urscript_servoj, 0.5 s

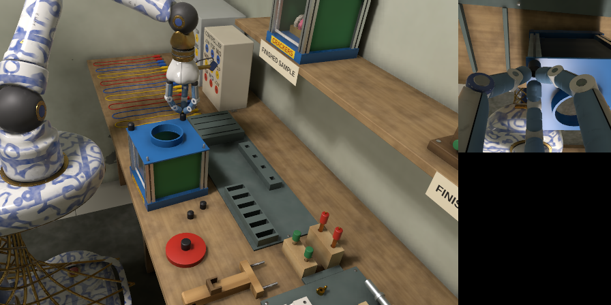R joints -64 42 -86 109 44 73 79, 463 19 194, 0 0 -100, -43 -90 0, 6, tips 0 -13 146, 9 5 146, -9 5 146. Torso joints 470. Base. Camera 168 -888 737, 36 72 -59, 91 -40 7
servoj([-1.1168, 0.7283, -1.5018, 1.9074, 0.7634, 1.2749, 1.3810])
rq_move(244)
set_thumb([0.000, -0.013, 0.146])
set_index([0.009, 0.005, 0.146])
set_middle([-0.009, 0.005, 0.146])
set_torso([0.470])
set_base([0.000, 0.000, 0.0000])

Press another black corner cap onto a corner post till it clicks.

servoj([-1.0598, 0.6284, -1.5758, 1.8546, 0.6415, 1.3477, 1.3069])
rq_move(198)
set_thumb([0.000, -0.024, 0.147])
set_index([0.021, 0.012, 0.147])
set_middle([-0.021, 0.012, 0.146])
set_torso([0.471])
set_base([0.000, 0.000, -0.0003])
